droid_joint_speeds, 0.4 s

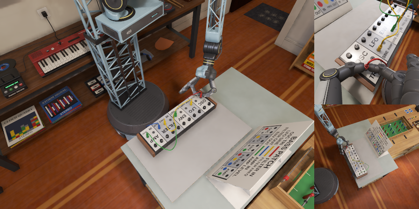R joints -34 58 -14 118 -78 32 -101, 626 24 878, 27 -62 -73, -91 -41 1, 5, tips 0 -16 157, 30 113 166, 0 12 159, -30 108 170. Torso joints 659. Base. Camera 941 -616 1787, -42 39 -82, 74 67 -6

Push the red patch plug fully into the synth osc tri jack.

[0.00, 0.05, -0.01, -0.02, -0.02, -0.01, 0.04, 1.00, 0.000, 0.000, 0.000, 0.000, -0.022, 0.012, 0.000, 0.000, 0.000, 0.000, -0.012, 0.006, 0.000, 0.000, 0.000, 0.000]
